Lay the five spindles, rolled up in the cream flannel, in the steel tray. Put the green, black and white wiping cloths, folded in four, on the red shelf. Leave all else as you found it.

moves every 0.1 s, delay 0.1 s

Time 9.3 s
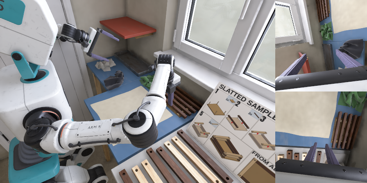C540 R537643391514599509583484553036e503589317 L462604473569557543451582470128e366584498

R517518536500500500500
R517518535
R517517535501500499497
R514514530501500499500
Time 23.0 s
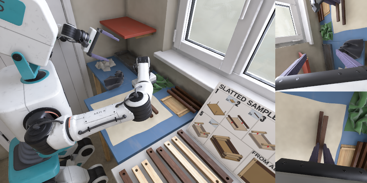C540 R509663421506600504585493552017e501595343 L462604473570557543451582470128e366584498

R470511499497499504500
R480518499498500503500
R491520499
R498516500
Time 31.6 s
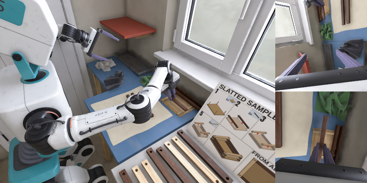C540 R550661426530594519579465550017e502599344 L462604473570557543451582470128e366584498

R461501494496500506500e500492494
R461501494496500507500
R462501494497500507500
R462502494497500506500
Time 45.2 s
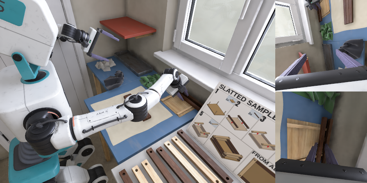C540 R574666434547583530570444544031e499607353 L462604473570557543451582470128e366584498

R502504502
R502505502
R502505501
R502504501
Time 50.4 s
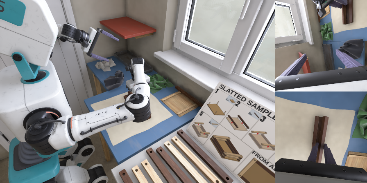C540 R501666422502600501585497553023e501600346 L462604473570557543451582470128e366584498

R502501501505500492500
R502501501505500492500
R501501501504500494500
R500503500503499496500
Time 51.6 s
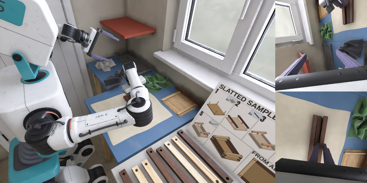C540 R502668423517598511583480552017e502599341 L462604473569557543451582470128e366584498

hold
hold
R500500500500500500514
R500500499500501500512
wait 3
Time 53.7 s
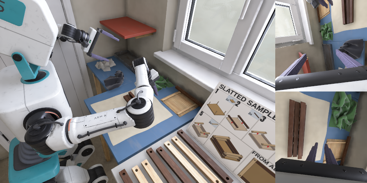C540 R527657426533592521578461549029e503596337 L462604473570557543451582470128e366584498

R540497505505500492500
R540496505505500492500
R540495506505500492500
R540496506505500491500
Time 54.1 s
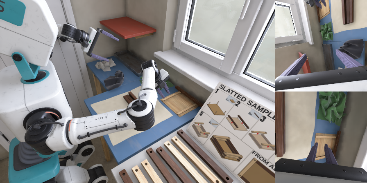C540 R544655428543586527573449546029e503598336 L462604473570557543451582470128e366584498

R539496505505500491500
R539496505505500492500
R539497506505500492500
R535504508504500494500
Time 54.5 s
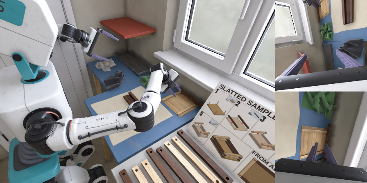C540 R560654430552579532567439543029e503601337 L462604473570557543451582470128e366584498

R530512510503500496500
R526520513
R522525514
R516521511
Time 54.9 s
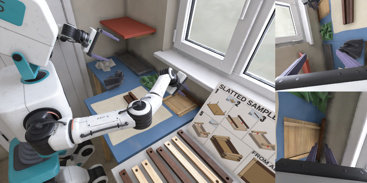C540 R576658435557573536562432539029e502606344 L462604473569557544451582470128e366584498

R510514507
R504506504
hold
hold
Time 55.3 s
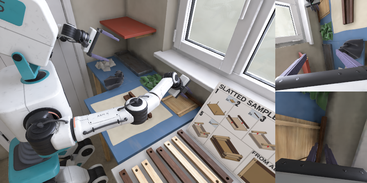C540 R581665438558573536562432539029e499610352 L462604473569557543451582470128e366584498

R500501500
hold
R501501500
R501502501
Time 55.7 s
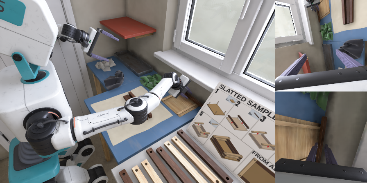C540 R581665438558573536562432539029e499611352 L462604473570557543451582470128e366584498

R501503501
R502504501
R502504500
R502503501
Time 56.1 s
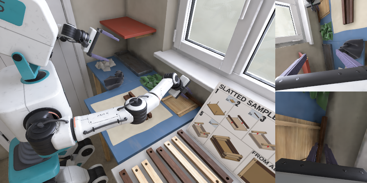C540 R582666439558573536562432539029e498611353 L462604473570557543451582470128e366584498

R503503501
R502503502
R502503501
R503503501
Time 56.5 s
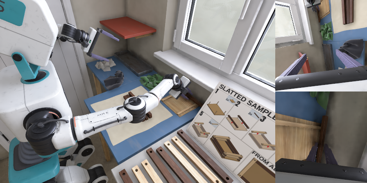C540 R582668439558573536562432539029e497612355 L462604473569557543451582470128e366584498

R503504502
R502504502
R502503501
R503504501
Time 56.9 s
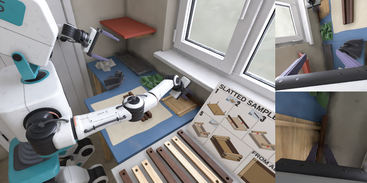C540 R583669440558573536562432539029e496613358 L462604473569557543451582470128e366584498

R503505501
R500501500
hold
hold
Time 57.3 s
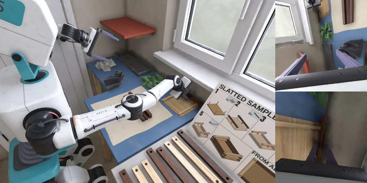C540 R584669440558573537562432539028e495614360 L462604473570557543452582470128e366584498

hold
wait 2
R499501500500500500503
R499502500500500500503
R499502500500500500503
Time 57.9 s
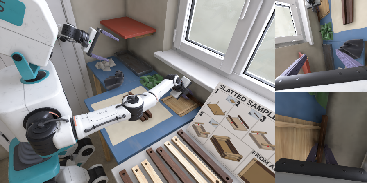C540 R584669440558573536562432539028e495614359 L462604473570557543451582470128e366584498

R499502500500500500503
R500502500500500501503
R500503500500500501495
R500504500
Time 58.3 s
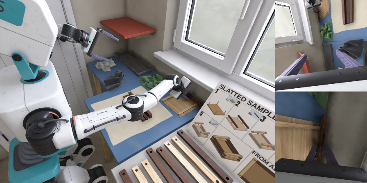C540 R584669440558572537561431539031e495614359 L462604473570557543451582470128e366584498

hold
hold
hold
R501503500499500500495
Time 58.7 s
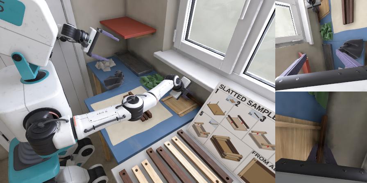C540 R584669440558573537562431538026e495614359 L462604473570557543452582470128e366584498

hold
R500504500
R500504500500500501500
hold
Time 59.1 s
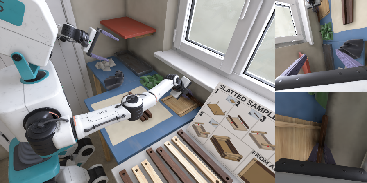C540 R584669440559572536561431539022e495614360 L462604473570557543452582470128e366584498

hold
hold
hold
R498504499
R496504498
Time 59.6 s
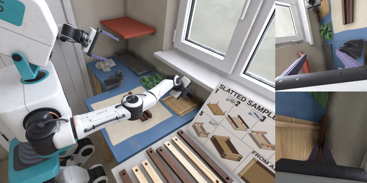C540 R584669440558573537561431538022e495614360 L462604473570557543452582470128e366584498

R494504496
R493504495
R493504495
R492504495
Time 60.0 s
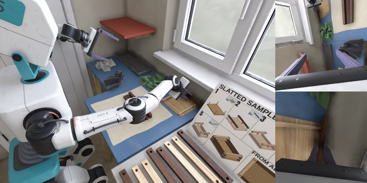C540 R583669439559572537561431538022e498613355 L462604473570557543451582470128e366584498

R493504496
hold
hold
R500501500500500500500
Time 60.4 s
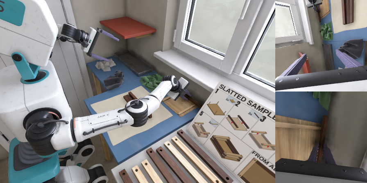C540 R580669438559572537561431538022e499613351 L462604473570557543452582470128e366584498

hold
hold
R500501500
hold
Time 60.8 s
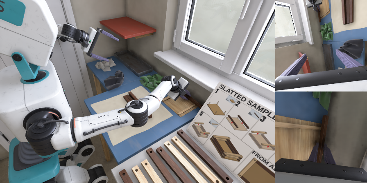C540 R580669438559572537561430538021e499613351 L462604473570557543451582470128e366584498

hold
R499501499
R497501498
R494502496
R492502495
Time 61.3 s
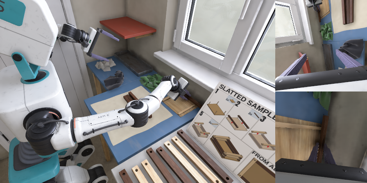C540 R580669438559572537561430538021e500612350 L462604473570557543451582470128e366584498

R491502494
R491502494
R491501494
R491501494
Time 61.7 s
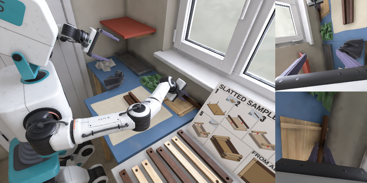C540 R576669435559572537561430538021e502611344 L462604473570557543451582470128e366584498

R491501494
R491501495
R491501495
R491501495
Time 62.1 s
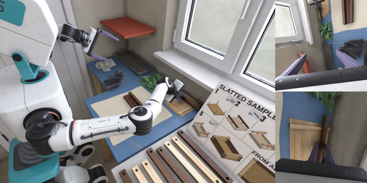C540 R573669433559572537561430538021e503611340 L462604473570557543451582470128e366584498

R492501494
R492501494
R492501494
R491501495
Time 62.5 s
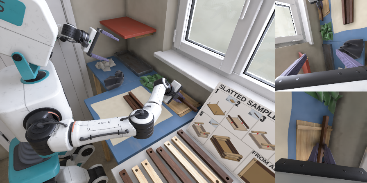C540 R569669431559572537561430538021e504610336 L462604473570557543451582470128e366584498

R491501495
R491501495
R493501496
R495501497
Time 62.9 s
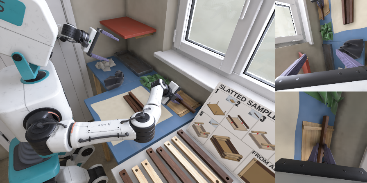C540 R565669428559572537561430538021e505610332 L462604473570557543451582470128e366584498

R497501498
hold
hold
R500501500500500500506
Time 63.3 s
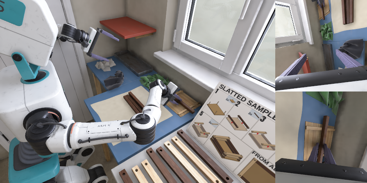C540 R564669427559572537561431538021e505609331 L462604473570557543451582470128e366584498

R499499500
R498496499499500501512
R498494499498500503500
R499494500497500506500
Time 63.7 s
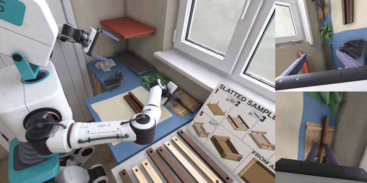C540 R563668427558573536562431539033e505609330 L462604473570557543451582470128e366584498

R501498502494499509500
R502500503492499512500
R502499504492500514500
R502499504492500513500
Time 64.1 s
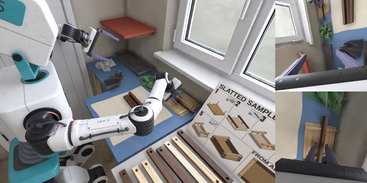C540 R563667428546584529571445545033e504607337 L462604473569557544451582470128e366584498

R502501504492499512500
R502503503493499510500
R502506503496500506500
R503508502498500502500
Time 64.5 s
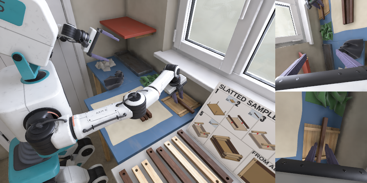C540 R564668429530593520578464551033e498606355 L462604473569557544451582470128e366584498

R504507500
R503505500
hold
hold
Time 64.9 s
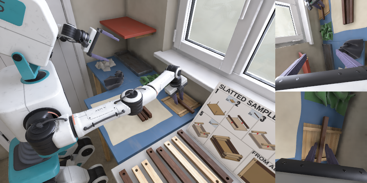C540 R565670430529594519578465551033e495607361 L462604473569557543451582470128e366584498

R501500500
hold
hold
R500500500500500500467
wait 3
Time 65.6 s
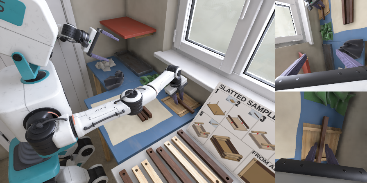C540 R565670430530593519578464551033e494607361 L462604473570557543451582470128e366584498

hold
hold
hold
hold
R497492498
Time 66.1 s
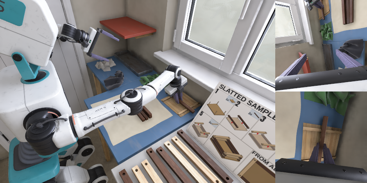C540 R565670430530593519578465551017e494607361 L462604473570557543451582470128e366584498

R493482496
R488475494
R483475493500501502500
R475482493499501503500
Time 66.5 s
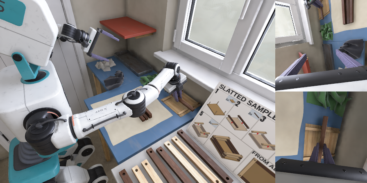C540 R562664428530593519578464551017e498604354 L462604473570557543451582470128e366584498

R467491494498500505500
R463497494497500505500
R462499495497500506500
R461499495496500506500
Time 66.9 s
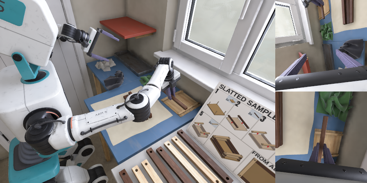C540 R551659426526595517580468551017e501600346 L462604473570557543451582470128e366584498

R461499495496500506500
R461499495496500506500
R462499495497501506500
R461499496497501506500
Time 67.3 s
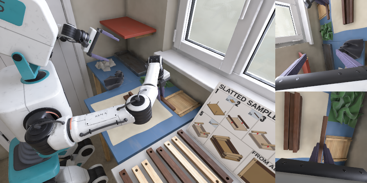C540 R532658423518598512582479553017e502598343 L462604473570557543451582470128e366584498

R461500495496500506500
R461500495496500506500
R462499495497500506500e499494501
R461498495497500506500e499495501
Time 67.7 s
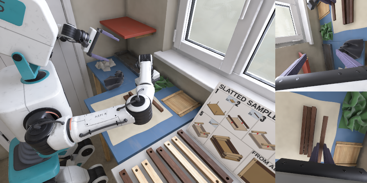C540 R515658421510599506584488553017e502598342 L462604473570557543451582470128e366584498

R462499495497500506500
R465503496497500505500
R470507497497500504500
R482510498498500503500
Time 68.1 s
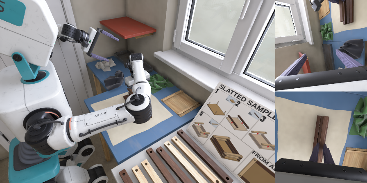C540 R499658419503600502585497553017e502597342 L462604473570557543451582470128e366584498

R493511499
R499507500
R500503500
hold
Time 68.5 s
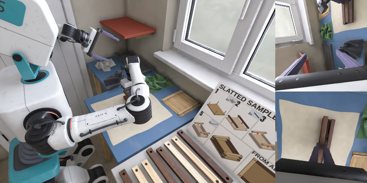C540 R494662418500600500585500553017e502599343 L462604473569557543451582470128e366584498

hold
R501502500
R502505500
R502508501
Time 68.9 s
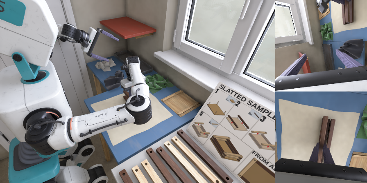C540 R494663418500600500585500553017e502599343 L462604473570557543451582470128e366584498

R502510501
R502508501
R501505500
R500502500
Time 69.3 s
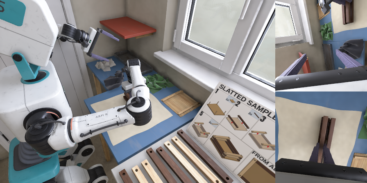C540 R495666418500600500585500553017e502601343 L462604473569557543451582470128e366584498

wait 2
R500500500
R500501500
R500502500
R500503500
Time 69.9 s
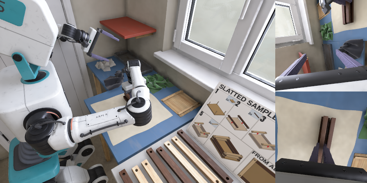C540 R495667418500600500585500553017e502601343 L462604473570557543451582470128e366584498

R500503500
R500503500
R500503500
R500503500499500500500
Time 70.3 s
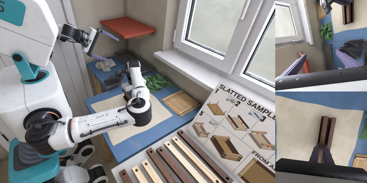C540 R495668418500600500585500553017e502602343 L462604473570557543451582470128e366584498

R500503500
R500503501
R500503500
R500500500
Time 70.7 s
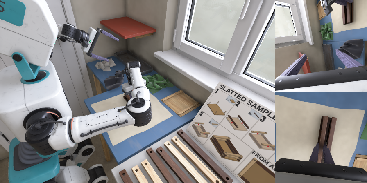C540 R495670418500600500585500553017e502602344 L462604473570557543451582470128e366584498

hold
hold
hold
hold
hold
R500500500500500500515
R500500500500500500507
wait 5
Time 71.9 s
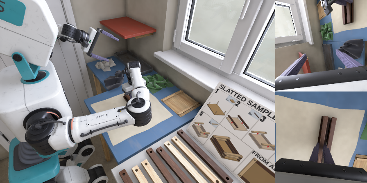C540 R495670418500600500585500553017e502602344 L462604473570557543451582470128e366584498

hold
hold
hold
hold
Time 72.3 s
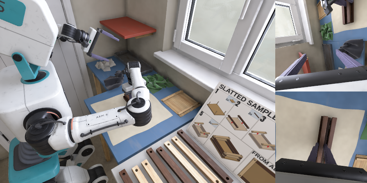C540 R495670418500600500585500553024e502602344 L462604473570557543451582470128e366584498

hold
hold
hold
R500490500 L501506500498500503485
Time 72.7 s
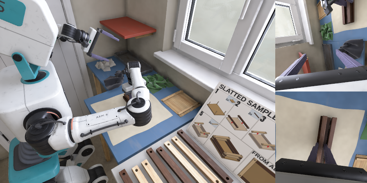C540 R495670418500600500585500553024e502602344 L462604473570557543451582470128e366584498

R501480499 L502513499496500507466
R505477497 L507519497494500511500
R511479493500500500503 L513524495492500513460
R519486489 L520528491492500513460
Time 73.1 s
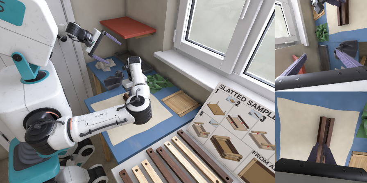C540 R496663418500600500585500553024e502599343 L463609473564566540444575465128e370584497

R524494485500499500504 L525529489492500512460
R526498483 L527530488492500512478
R527499483 L527530488492500513466
R527499484 L527529488493500512500
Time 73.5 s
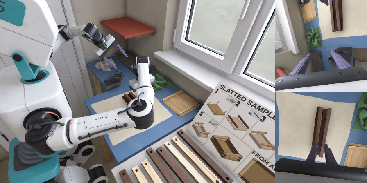C540 R507659411500600500584500554028e503598337 L475623468547583529429555456087e385585495

R527498483500500500503 L528529488493500512463
R527498483 L527529488492500512500
R527499484 L527528488492500512492
R527501489 L526529490493500511500
